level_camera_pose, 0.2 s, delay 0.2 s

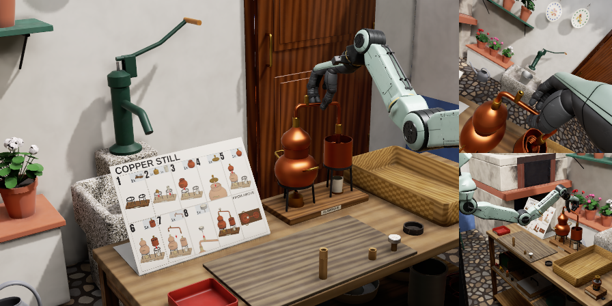R 261 522 1863, -20 98 9, -49 -17 86, 22, tips 20 36 149, 31 76 150, 9 76 150, -13 48 79. Base. Camera 1706, -1 34 94, 100 3 0
R565630716480598509451483586022t500500500i500500500m500500500r500500500 B500500500

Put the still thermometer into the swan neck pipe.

R568621711481598508451483586027t500496500i500504500m500504500r500500501
